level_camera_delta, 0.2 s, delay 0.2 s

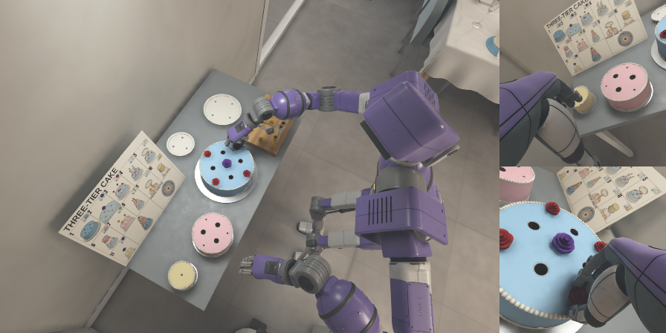R 36 1070 612, 0 100 0, -92 0 -39, 23, tips 15 25 124, 24 63 125, 6 63 125, -10 43 55. L 116 919 103, 0 100 0, 98 0 -21, 96, tips 15 12 123, 21 -106 124, 4 -106 125, -13 -107 122. Base. Camera 1901, 8 90 43, 100 -8 0

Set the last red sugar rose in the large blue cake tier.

R502477502500500500507t500496500i500504500m500504500r500500500 L500500500 B500500500
